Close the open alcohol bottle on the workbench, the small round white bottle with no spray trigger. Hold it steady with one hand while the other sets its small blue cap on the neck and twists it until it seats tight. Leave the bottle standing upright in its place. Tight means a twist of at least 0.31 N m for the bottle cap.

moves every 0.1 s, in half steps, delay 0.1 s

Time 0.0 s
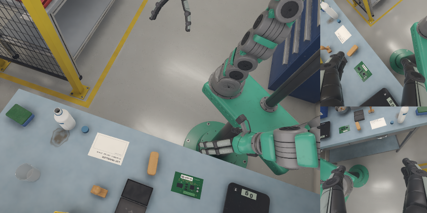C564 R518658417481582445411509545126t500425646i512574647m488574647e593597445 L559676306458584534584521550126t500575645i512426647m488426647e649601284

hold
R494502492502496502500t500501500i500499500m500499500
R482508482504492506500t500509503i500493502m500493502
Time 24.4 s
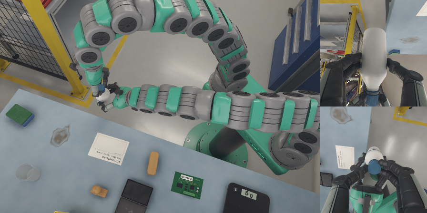C564 R454686356499600501514499599019t500482644i512518646m488517646e514611375 L454704357425558532461500408050t500535645i512468646m488468646e564643317

R500498500 L498498500
hold
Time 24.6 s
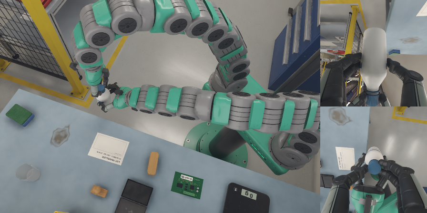C564 R454686356499600501515499599019t500482644i512518646m488517646e514611375 L454704357425558532461500408050t500535645i512468646m488468646e564643316

hold
hold
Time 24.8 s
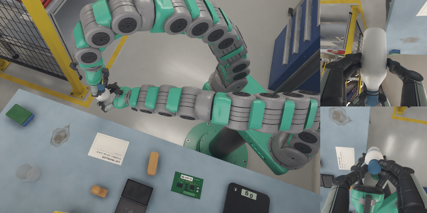C564 R454686356499600501515499599019t500482644i512518646m488517646e514611375 L454704357425558532461500408050t500535645i512468646m488468646e564643316

hold
L496498500
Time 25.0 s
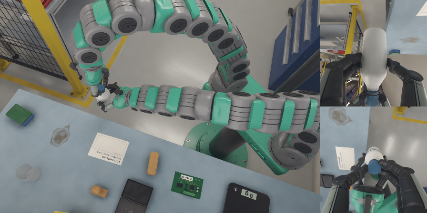C564 R454686356499600501515499599019t500482644i512518646m488517646e514611375 L454704357425558532461500408050t500535645i512468646m488468646e564643316

hold
hold
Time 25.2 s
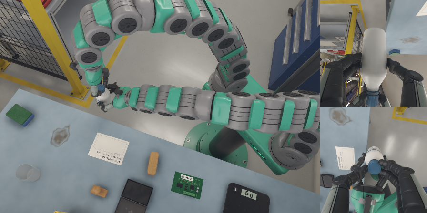C564 R454686356499600501515499599019t500482644i512518646m488517646e514611375 L454704357425558532461500408050t500535645i512468646m488468646e564643317

R500500500 L498500498
hold
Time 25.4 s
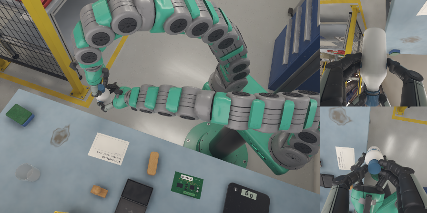C564 R454686356499600501515499599019t500482644i512518646m488517646e514611375 L454704357425558532461500408050t500535645i512468646m488468646e564643317

Rt500514494i500489496m500488496
Rt500501500i500499500m500499500
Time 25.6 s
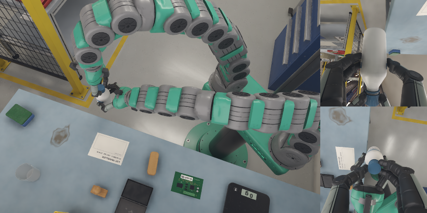C564 R454686356499600501515499599019t500482644i512518646m488517646e514611375 L454704357425558532461500408050t500535645i512468646m488468646e563643317

Rt500499500i500501500m500501500
Rt500499500i500502500m500501500
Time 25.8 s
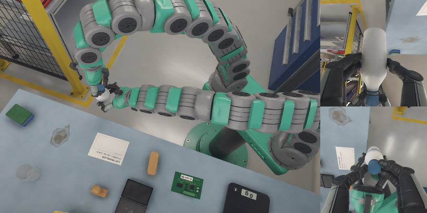C564 R454686356499600501515499599022t500480645i512519646m488519647e514611375 L454704357425558532461500408050t500535645i512468646m488468646e563643317

Rt500499500i500502500m500501500
Rt500498500i500503500m500502500
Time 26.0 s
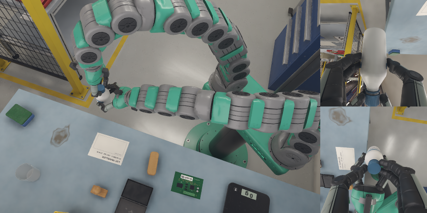C564 R454686356499600501515499599024t500479645i512520646m488519647e514611375 L454704357425558532461500408050t500535645i512468646m488468646e563643317

Rt500491500i500509500m500510500
Rt500485500i500515500m500513500
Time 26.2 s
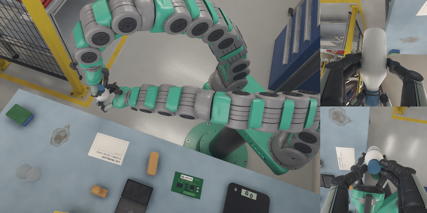C564 R454686356499600501516499599029t500477645i512523646m488521647e514611375 L454704357425558531462500408050t500535645i512468646m488468646e563643317

Rt500489500i500511500
Ri500506500
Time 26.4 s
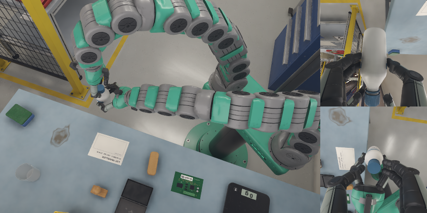C564 R454686356499600501516499599047t500467645i512532646m488530647e514611375 L454704357425558531462500408050t500535645i512468646m488468646e563643317

Rt500499500i500501500m500503500
hold
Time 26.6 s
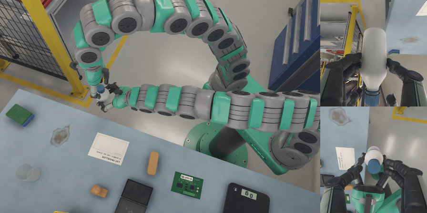C564 R454686356499600501516499599050t500466645i512533646m488532647e514611375 L454704357425558531462500408050t500535645i512468646m488468646e563643317

hold
hold
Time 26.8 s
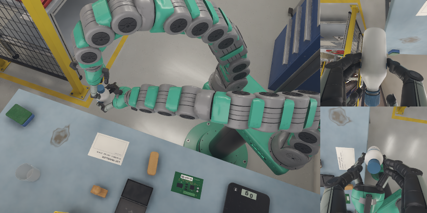C564 R454686356499600501516499599050t500466645i512533646m488533647e514611375 L454704357425558531462500408050t500535645i512468646m488468646e563643317

R500496500
R500486500
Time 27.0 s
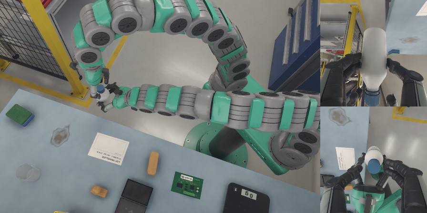C564 R454686356499600501516499599050t500466645i512533646m488533647e514611375 L454704357425558531462500408050t500535645i512468646m488468646e563643317

R504472502
R510456504498500504500
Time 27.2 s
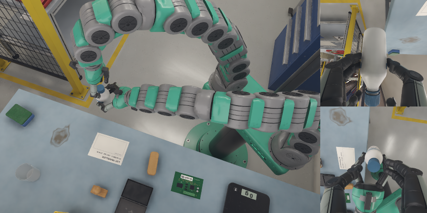C564 R454683357499600501516499599050t500466645i512533646m488533647e515610376 L454704357425558531462500408050t500535645i512468646m488468646e563643317

R524452508496500508500 L496498500
R544462514496500512500 L490498496
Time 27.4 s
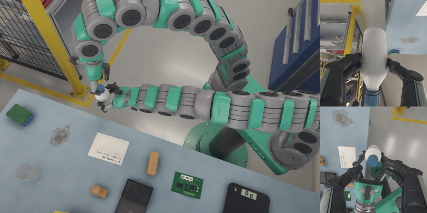C564 R455679357497600500516500599050t500466645i512533646m488533647e516609376 L454704357425558531462500408050t500535645i512468646m488468646e563643317

R556470518494500516500 L486500494
R562478520494500516500 L480500492498498500500
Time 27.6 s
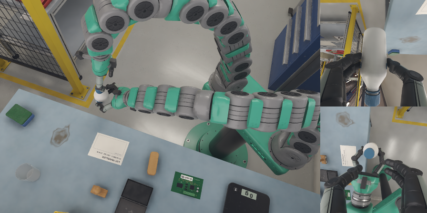C564 R462675359489599497516504599050t500466645i512533646m488533647e530601380 L452704356425558532462500408050t500535645i512468646m488468646e562644318

R566480522494500518500e610460525 L472502488
R568482522492500518500 L462500482500496500500
